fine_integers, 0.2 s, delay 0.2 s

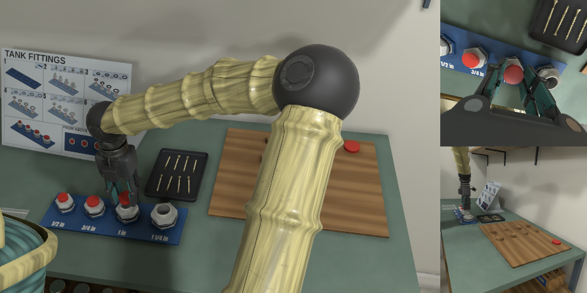R 604 76 92, 0 0 -100, -1 -100 0, 36. Base. Camera -39 -262 869, 73 11 -67, 14 -99 -1
60364,7577,9197,31394,-158,1,3596,0,0,0

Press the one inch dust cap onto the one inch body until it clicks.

59611,7784,8508,31391,-155,-15,2735,14,2,0
